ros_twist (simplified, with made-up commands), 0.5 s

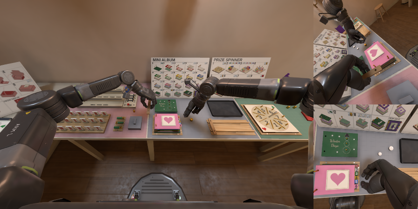R 454 -175 93, -44 46 -77, 69 -37 -62, 9, tips 15 35 124, 24 59 125, 6 59 125, -10 40 66, -22 39 59. L 503 48 114, -1 0 -100, 1 100 0, 13, tips 14 -32 124, 24 -60 125, 6 -61 125, -10 -43 56, -22 -42 51. Base. Head 0 47. Camera 85 0 604, 66 0 -75, 0 -100 0

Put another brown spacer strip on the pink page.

right_twist: {linear: {x: -0.016, y: -0.014, z: 0.013}, angular: {x: -0.34, y: -0.83, z: 1.01}}
right_gripper: {position: 0.010}
right_thumb: {thumb_x: 0.000, thumb_y: 0.000, thumb_z: 0.000}
right_index: {index_x: 0.000, index_y: 0.000, index_z: 0.000}
right_middle: {middle_x: 0.000, middle_y: 0.000, middle_z: 0.000}
right_ring: {ring_x: 0.000, ring_y: 0.000, ring_z: 0.000}
right_little: {little_x: 0.000, little_y: 0.000, little_z: 0.000}
left_twist: {linear: {x: -0.105, y: -0.075, z: -0.017}, angular: {x: -0.01, y: 0.02, z: 0.02}}
left_gripper: {position: 0.000}
left_thumb: {thumb_x: 0.001, thumb_y: 0.002, thumb_z: 0.002}
left_index: {index_x: 0.000, index_y: 0.000, index_z: 0.000}
left_middle: {middle_x: 0.000, middle_y: 0.000, middle_z: 0.000}
left_ring: {ring_x: 0.000, ring_y: 0.000, ring_z: 0.000}
left_little: {little_x: 0.000, little_y: 0.000, little_z: 0.000}
cmd_vel: {linear: {x: 0.000, y: 0.000}, angular: {z: 0.000}}
head: {pan: 0.00, tilt: 0.00}
